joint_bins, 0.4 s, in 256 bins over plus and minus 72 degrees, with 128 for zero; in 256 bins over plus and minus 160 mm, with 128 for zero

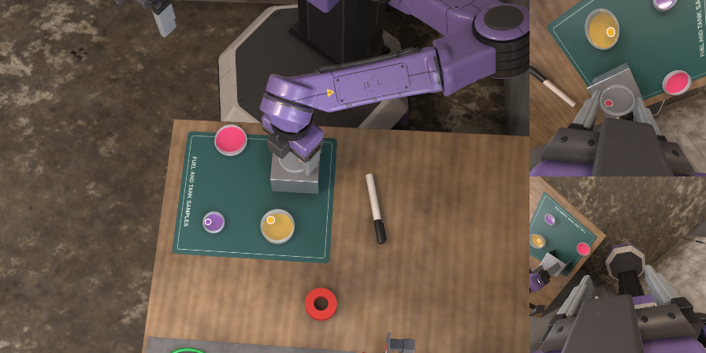R joints 144 6 71 74 104 119 -159, 423 34 283, 0 0 -100, 0 -100 0, 94. L joints 168 70 21 124 -37 -103 71, 397 324 80, 0 0 -100, 0 -100 0, 60. Torso joints 588. Camera 821 770 1487, -24 -30 -92, -67 74 -7

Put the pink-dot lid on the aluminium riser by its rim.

128 128 128 128 128 128 128 255 123 132 132 129 125 126 131 155 128
